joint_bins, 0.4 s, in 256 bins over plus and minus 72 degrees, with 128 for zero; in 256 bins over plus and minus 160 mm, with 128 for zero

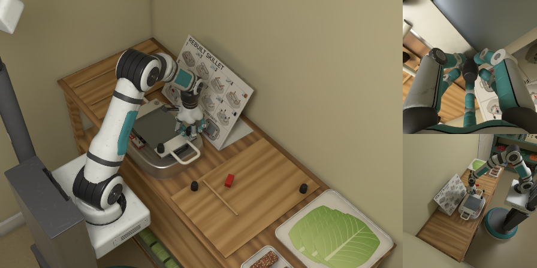R joints -20 34 105 0 41 25, 552 181 120, 0 0 -100, 100 -8 0, 34, tips 0 -26 146, 24 -8 147, 15 20 146, -15 21 146, -24 -8 147. Torso joints 774. Base. Camera -269 -794 1556, 44 49 -75, 77 -64 4

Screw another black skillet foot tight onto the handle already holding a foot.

128 128 128 128 128 48 55 128 128 128 128 128 128 128 128 128 128 128 128 128 128 128 128 128 128 128
